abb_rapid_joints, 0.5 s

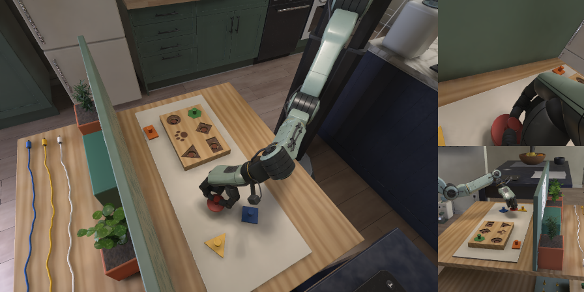R joints -6 42 67 -37 -93 88, 803 -49 70, 26 3 -96, 9 -100 0, 7, tips 22 36 128, 24 73 130, 8 53 81, -13 48 73. Torso joints 633. Base. Camera 1073 103 748, -54 -32 -78, -57 82 6
MoveAbsJ [-5.9,42.3,66.7,-37.0,-93.3,88.5], vmax, fine, tool0;
g_MoveTo 7.0;
Set_thumb [22.4,36.5,128.5];
Set_index [24.2,72.7,130.5];
Set_middle [8.2,52.5,81.3];
Set_ring [-13.5,48.3,73.0];
Set_torso [632.5];
Set_base [0.0,0.0,0.0];

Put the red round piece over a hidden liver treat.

MoveAbsJ [5.0,33.0,85.8,-33.7,-95.7,74.6], vmax, fine, tool0;
g_MoveTo 0.0;
Set_thumb [23.2,39.3,126.7];
Set_index [24.9,68.3,128.7];
Set_middle [8.3,53.6,77.9];
Set_ring [-13.5,50.1,69.3];
